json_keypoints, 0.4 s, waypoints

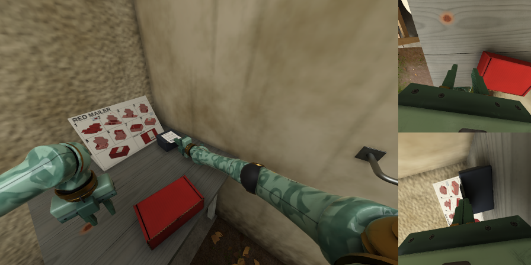R 785 -188 79, 94 32 -10, -10 -3 -100, 0. L 444 128 151, -1 0 -100, 23 -97 0, 34. Base. Head -26 34. Camera 162 -38 556, 75 -36 -56, -43 -90 0
{"right": {"points": [671.8, -225.9, 90.6, 785.8, -187.3, 88.8, 783.9, -187.8, 68.9]}, "left": {"points": [445.5, 128.1, 271.4, 450.4, 101.9, 151.3, 438.2, 154.3, 151.4]}, "base": [0.0, 0.0, 0.000], "head": [-0.448, 0.588]}

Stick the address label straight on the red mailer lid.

{"right": {"points": [648.3, -235.3, 136.2, 762.4, -196.7, 134.2, 760.4, -197.2, 114.3]}, "left": {"points": [445.1, 128.0, 271.8, 450.0, 101.8, 151.7, 437.9, 154.2, 151.8]}, "base": [0.0, 0.1, 0.000]}
